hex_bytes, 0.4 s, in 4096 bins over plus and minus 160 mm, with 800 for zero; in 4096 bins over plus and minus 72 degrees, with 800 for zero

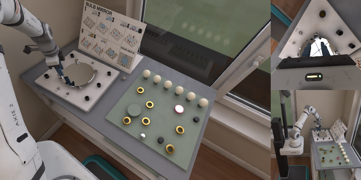R -346 577 495, 0 100 0, -29 0 96, 34. Base. Camera 671, 7 82 56, 100 -8 0

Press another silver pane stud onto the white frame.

3747647D27FC80388AA2F800800800
